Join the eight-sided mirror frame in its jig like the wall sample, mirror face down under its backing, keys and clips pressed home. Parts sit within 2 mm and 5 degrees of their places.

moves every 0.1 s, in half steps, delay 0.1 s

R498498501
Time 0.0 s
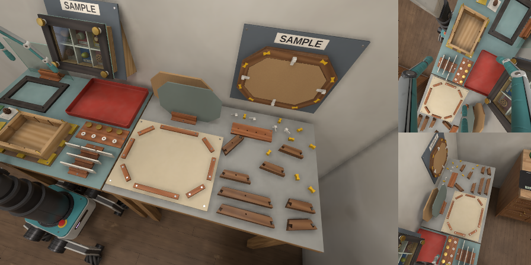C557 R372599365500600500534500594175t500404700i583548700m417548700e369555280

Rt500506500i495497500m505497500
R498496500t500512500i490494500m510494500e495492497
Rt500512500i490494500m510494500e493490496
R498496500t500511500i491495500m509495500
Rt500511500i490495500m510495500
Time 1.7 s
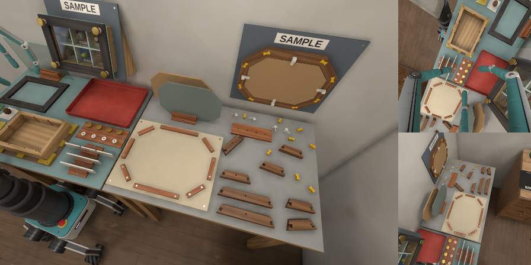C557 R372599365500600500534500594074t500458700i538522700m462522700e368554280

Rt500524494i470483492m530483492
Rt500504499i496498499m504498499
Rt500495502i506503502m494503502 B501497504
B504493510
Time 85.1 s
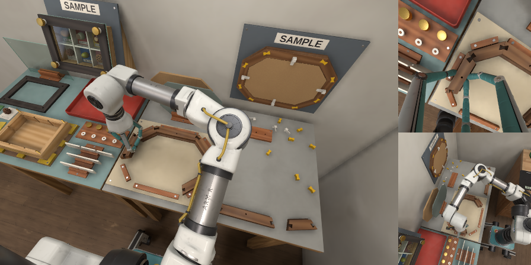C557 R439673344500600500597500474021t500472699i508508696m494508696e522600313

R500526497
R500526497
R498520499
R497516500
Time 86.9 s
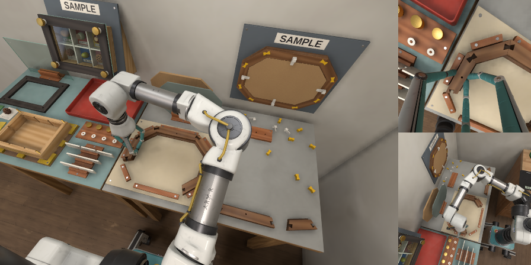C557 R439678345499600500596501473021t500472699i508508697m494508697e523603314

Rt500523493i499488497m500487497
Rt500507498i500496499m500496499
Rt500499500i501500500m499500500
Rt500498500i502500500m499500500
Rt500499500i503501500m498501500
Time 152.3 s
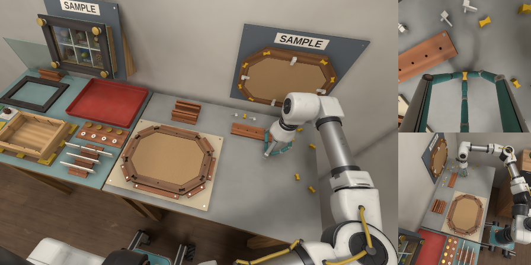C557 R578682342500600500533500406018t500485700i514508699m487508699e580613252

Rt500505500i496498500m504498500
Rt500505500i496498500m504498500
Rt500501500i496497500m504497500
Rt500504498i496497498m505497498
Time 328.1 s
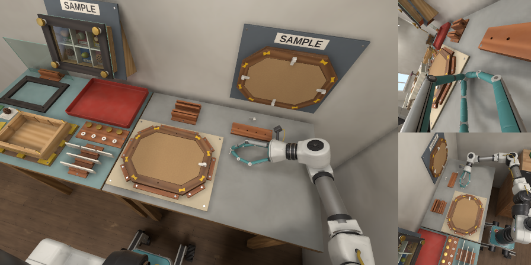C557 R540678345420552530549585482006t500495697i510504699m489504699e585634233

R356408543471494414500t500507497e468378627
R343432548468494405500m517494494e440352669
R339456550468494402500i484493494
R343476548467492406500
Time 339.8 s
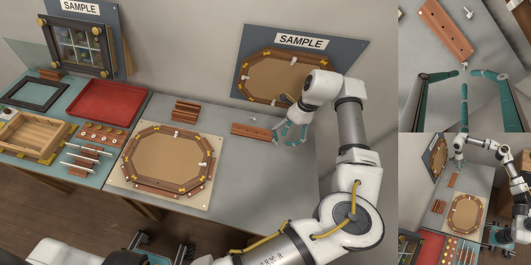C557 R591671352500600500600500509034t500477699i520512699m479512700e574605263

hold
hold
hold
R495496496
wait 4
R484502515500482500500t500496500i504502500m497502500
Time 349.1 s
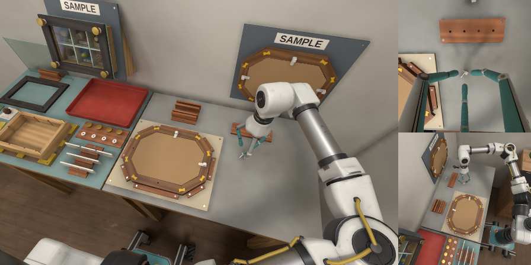C557 R552671341495600503571506429035t500477700i521512699m480512700e578605253

R545504478543474573500t500504499i495497499m505497499
R555508476552470584500t500502500i498499500m502499500
R559508477561472589500
R559510477565474587500
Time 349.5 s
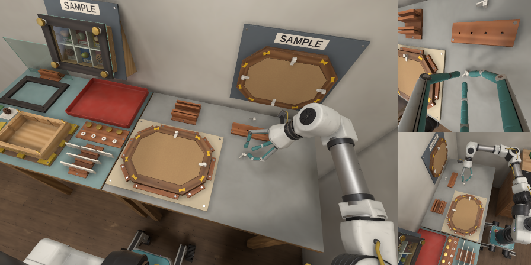C557 R557671339455587520569547446025t500481699i517509699m484509699e584619238

R554522480563480577500
R544534485555486562500
R532540490540492545500
R518538494526496528500e500518506
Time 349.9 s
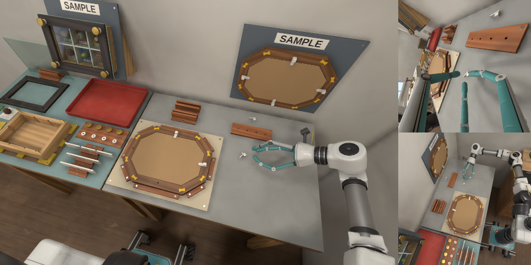C557 R563673337423553535546585474026t500480700i517510699m483510700e585631227

R507524495
hold
R497502497
hold
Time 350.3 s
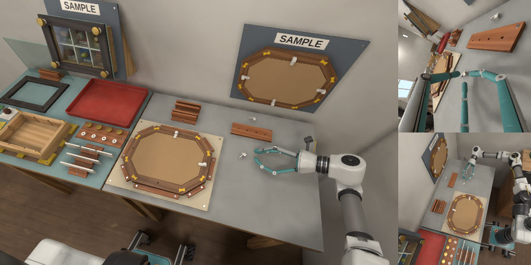C557 R564676337418542539538591482026t500480700i517510699m483510700e585634226

hold
hold
R494496495500506500500
R491496492498512499500
R484496481500526497500
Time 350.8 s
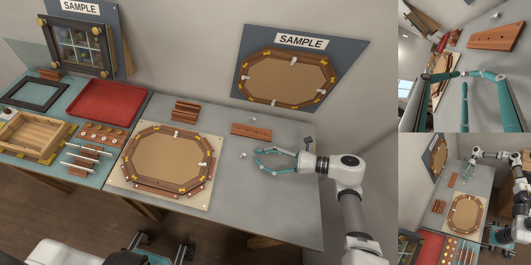C557 R564677337418542539538591482026t500480700i517510699m483510700e585634226

R480496475500538497500
R475496468501546498500
R473494467502548501500
R478494473502540501500
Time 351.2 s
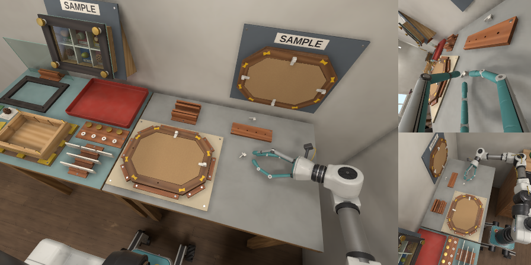C557 R562677334427544552536590475026t500480700i517510699m483510700e584636212

R483496480502530504500
R489496488
R492496494502508501500
hold
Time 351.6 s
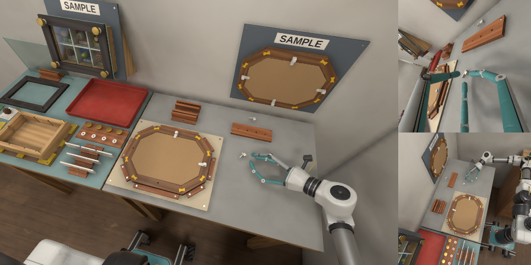C557 R560677332437542565529591469026t500480700i517510699m483510700e580638198

hold
hold
R489504509
R482512518500498500500
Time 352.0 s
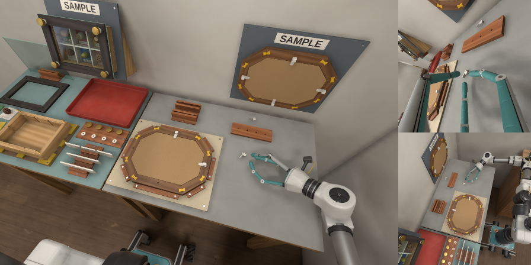C557 R560676332438542566529591469026t500480700i517510699m483510700e580638197

R471518531
R465522535
R467520532
R472514523
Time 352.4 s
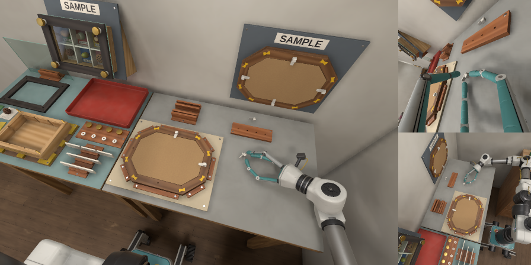C557 R556680337437542566529591470026t500480700i517510699m483510700e581638200

R483506514
hold
hold
Rm499501500
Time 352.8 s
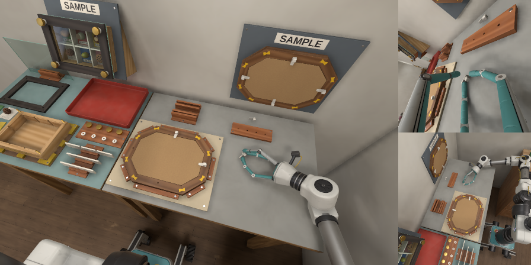C557 R554681339437542566529591470026t500480700i517509699m483509699e582637203

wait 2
R496502499t500505500i496499500m504498500
R496506499
Rt500505500i496499500
Rt500505500i496499500m504499500
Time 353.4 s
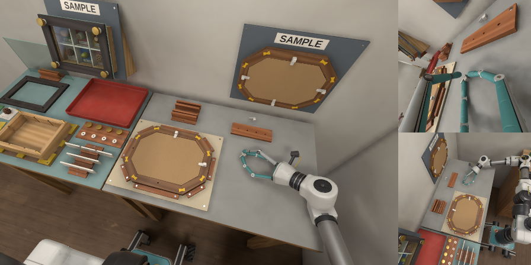C557 R554682339437542566529591470018t500485700i514506699m486506699e582637203

Rt500505500i496500501m504499501
R496498499t500505500i496500501m504500501
R486484498504498493500i496499500m505499500
R469466500506496484500t500503499i495499498m505499498
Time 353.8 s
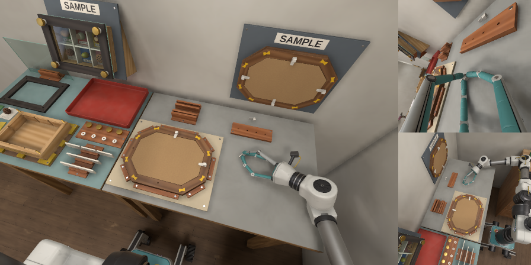C557 R553682339438542566529591470010t500491700i512505700m489504700e582637203

R435434502511488465500t500507497i489495495m511495495
R402410503519482447500t500499500i495499499m504500499
R367406505524472429500t500499500i497500499
R344418504526466414500t500504499i491497497m510497497
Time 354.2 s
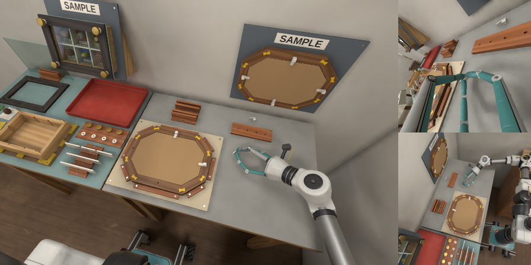C557 R543673340442549565548585478008t500493699i511504700m490504700e582637203

R330442505527460407500t500511496i484493493m516492493
R326466507524454405500t500512495i481491492m519491491
R326482507521450405500t500510496m519491492
R325488508518448405500m519492492
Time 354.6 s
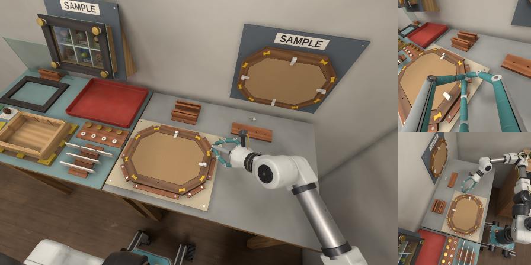C557 R517666340457567561585552503004t500496697i510504699m490503699e584632214

R325490508514444407500t500508497e474372712
R325490508510442408500e438354733
R330492508506440410500e402352738
R332494506500440413500
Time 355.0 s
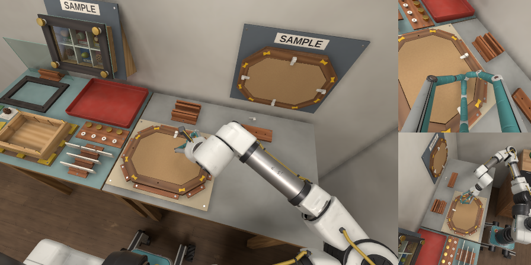C557 R491665342477580556594504534004t500496697i510504699m491503699e582616247

R330494508496438418500
R327494505492438420500i481492492m519493492e297380695
R326496504487436420500
R324498503482434422500
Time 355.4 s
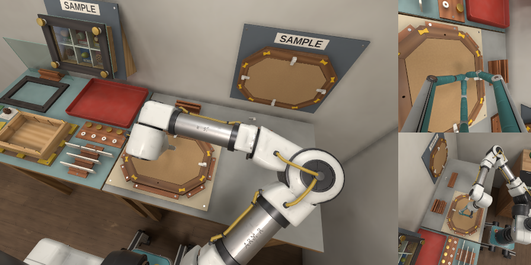C557 R466665343498587549570466563004t500496697i510504699m491503699e557594284

R337508503482438429500
R360522501481446439500
R398532500485460456500
R435534500489474472500m520494492
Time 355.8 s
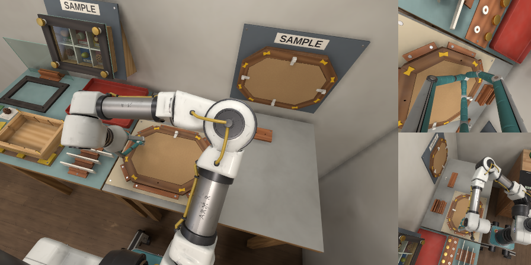C557 R443667344517589542530455584004t500496697i510504699m491503699e520583305

R466526497
R486514498
R494506498
R496502499500498500500
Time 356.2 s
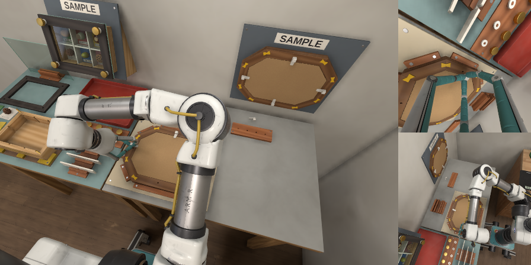C557 R437671344522589540519456588004t500496697i510504699m491504699e508584309

Ri480493492e498498499
hold
hold
hold
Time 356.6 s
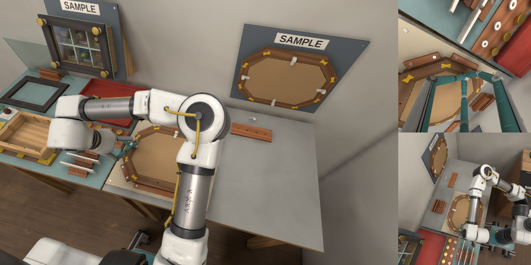C557 R437672344521589540518456588004t500496697i510504699m491504699e507584309

R498498499
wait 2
R498504496
R498508493500498500500i480494492m520495492
R498510493
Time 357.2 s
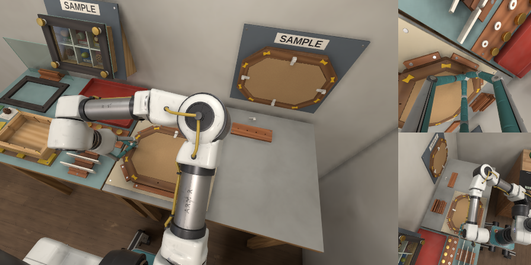C557 R437672344521589540518456588004t500496697i510504699m491504699e507584309

R498508496
R500506497
R498506499
hold
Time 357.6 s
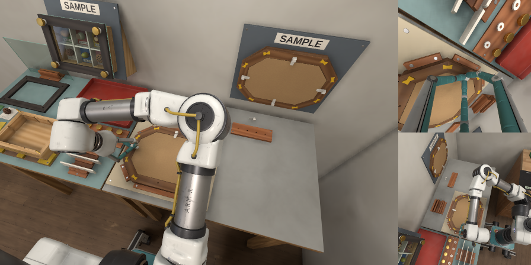C557 R437674343521589540518456588004t500497697i510504699m491505699e507584310

Rt500506498
hold
hold
R498498499i480494492
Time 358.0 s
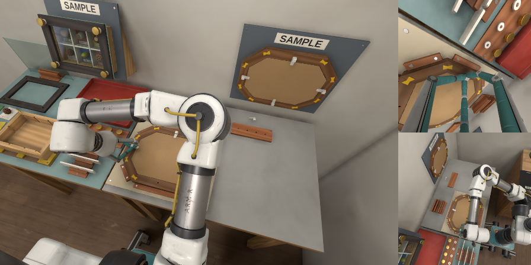C557 R437674343521589541518456588004t500497697i510505699m491505699e507584310

R498494499
R497492497
R497492495
R497496495
R497502497
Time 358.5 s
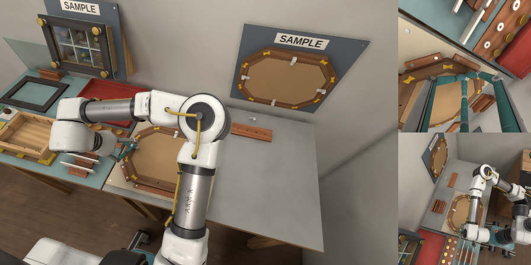C557 R437673343521589540518456588004t500497697i510505699m491505699e507584309

R498506499
R498506499
Rm521495492
Ri479494492
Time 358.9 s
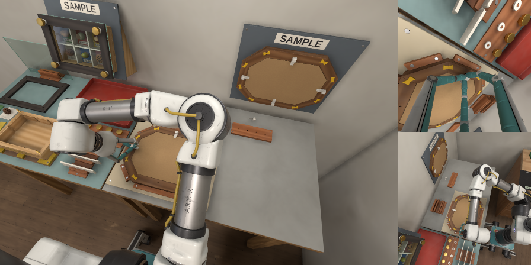C557 R437674343521589540518456588004t500497697i510505699m491505699e507584310

hold
Rt500505498
hold
hold
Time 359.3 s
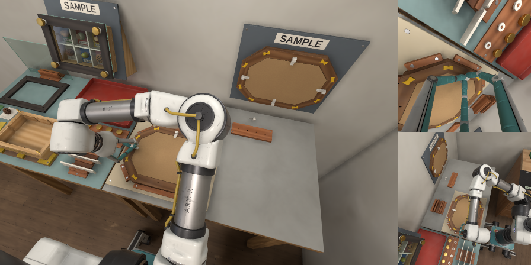C557 R437674343521589540518456588004t500497697i510505699m491505699e507585310

hold
R498502499
R497504497
hold
Rt500505499
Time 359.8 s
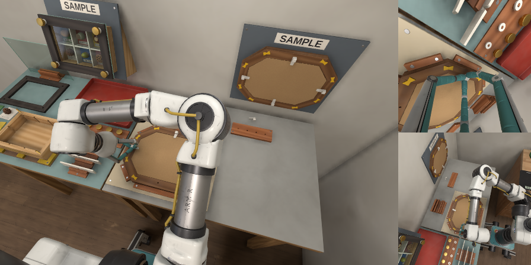C557 R437674343521589540518456588004t500497697i510505699m491505699e507585310

hold
hold
Rt500505498
hold
R500500500
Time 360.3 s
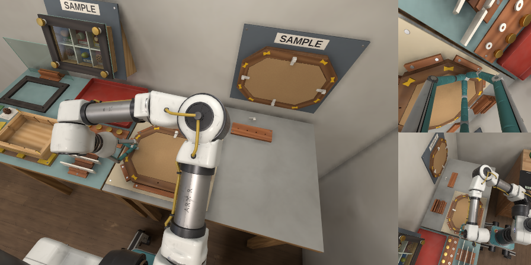C557 R437675343521589540518456588004t500497698i510505699m491505699e507585310

hold
hold
hold
Rt500503499i484496494m516496494
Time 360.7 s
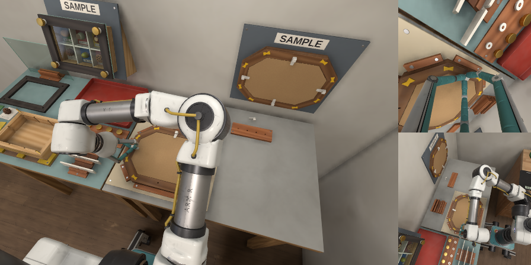C557 R437675343521589540518456588004t500497698i510505699m491505699e507585310

Rt500501499i494499498m505499498
Rt500499500i501500500m499500500
Rt500499500i501501500m499501500
Rt500498500i501501500m499501500
Rt500497500i501501500m498501500
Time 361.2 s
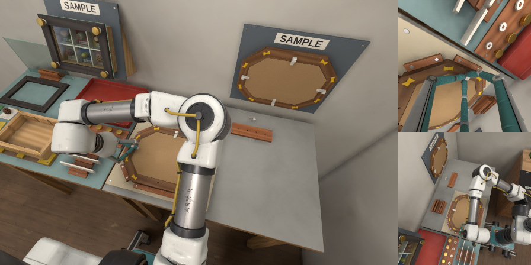C557 R438675343521589540518456588008t500495698i513506699m489506700e507585310

Rt500492501i504503500m495503500
Rt500491501i505504500m496503500
Rt500492501m498502500
Rt500492502i500501500
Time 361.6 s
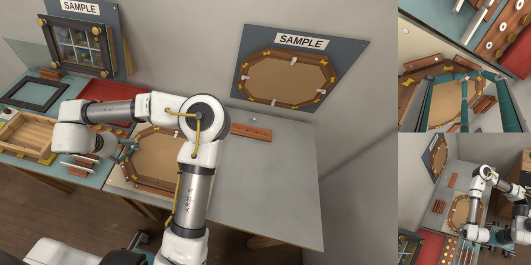C557 R438675343521589540518456588019t500489698i517509699m485509700e507585310

R497498497t500492502i498499500
R497488497t500491502i497499500
R497476497t500490502
R497462497t500492502
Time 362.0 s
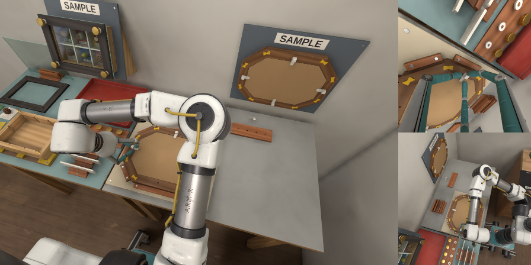C557 R438674343521589540518456588022t500483699i515509699m485509700e508585310

R497454497t500498501
R498462499t500503500
Rt500505499
hold
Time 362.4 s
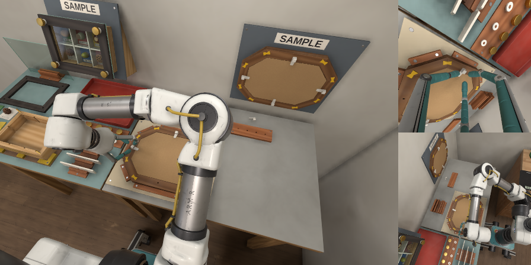C557 R438668343521589540518456588024t500480700i515509699m485509700e508582308

hold
hold
R504484498502508501500t500497500i503502500m497501500
R514472499505518504500t500491500i508504500m492504500
R533464499508536509500i507504500
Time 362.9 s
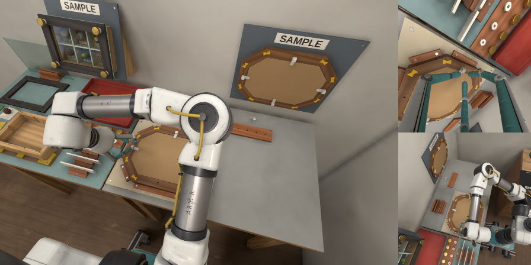C557 R438667343521589540518456588023t500482699i515509699m485509700e509582308

R551464499513554516500m495503500
R570474502517572520500t500499500e549478471
R584484503522586527500
R591492504526594528500
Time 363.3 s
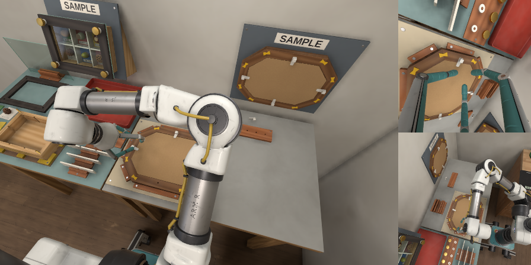C557 R445662343525588540543453577039t500474699i522513699m477513700e514579304

R595496505528598529500
R599498508531598529500
R599500511532598527500e558496468
R600500515535598527500e558496466
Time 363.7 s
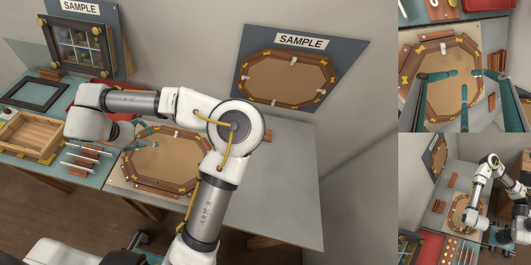C557 R461661344531587538581455537039t500474699i522513699m477513700e523577299

R601498518536598526500
R602500522539598525500
R603498527542598525500
R605498531545596525500
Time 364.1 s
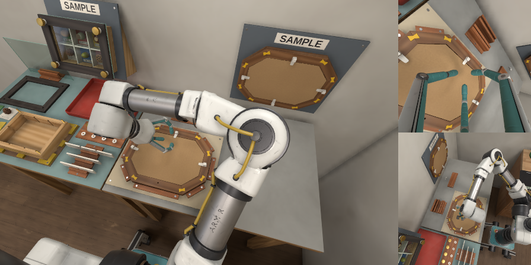C557 R478661347538585536592466481039t500474699i522513699m477513700e532577294

R606498536545594525500e552510470
R607500541547594525500e546512474
R607500547549594523500
R609500551551592523500
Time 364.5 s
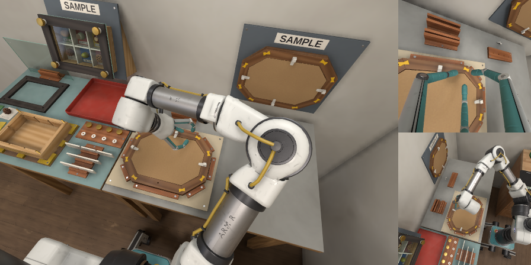C557 R496661352545583534572489431039t500474699i522513699m477513700e540578289

R611498555553592521500
R613498559554590523500
R614498563556590521500e531524492
R615500569558588521500
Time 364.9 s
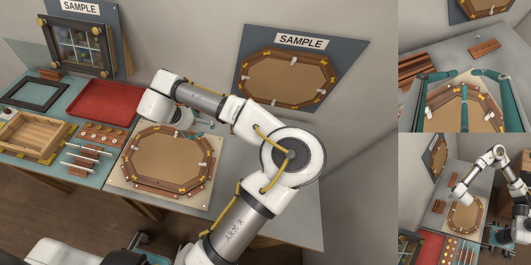C557 R514661361552579532529519406039t500474699i522513699m477513700e546581286

R615500572560588519500
R615500575563586519500
R615500577563584519500
R615506577564582518500
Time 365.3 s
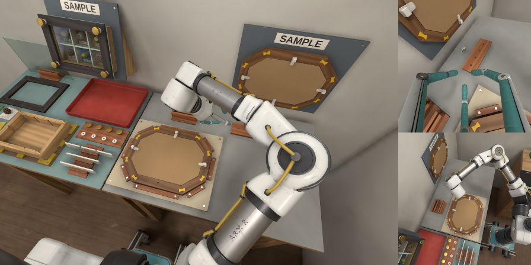C557 R533661372558576530479549415039t500474699i522513699m477513700e550585286

R611516576562578516500
R596536566555566513500e504544527
R577552555546554511500
R551552536532536506500
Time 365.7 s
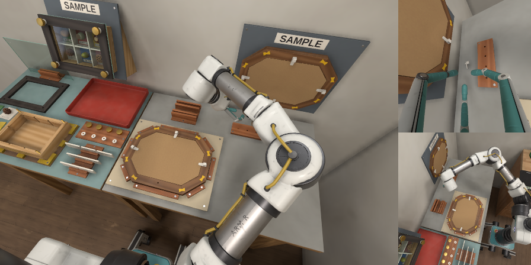C557 R552664384564572528444568453039t500474699i522513699m477513700e551592289

R530542520520522504500
R512524508
hold
hold
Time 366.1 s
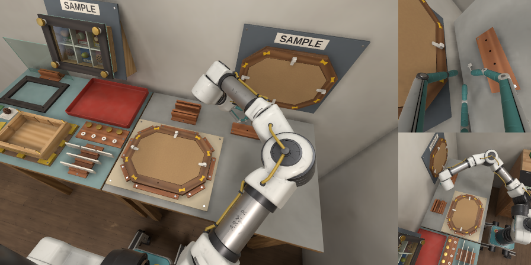C557 R559671389566570527436571472039t500474699i522513699m477513700e551597292

R498500499
hold
hold
R519504484
R539510473
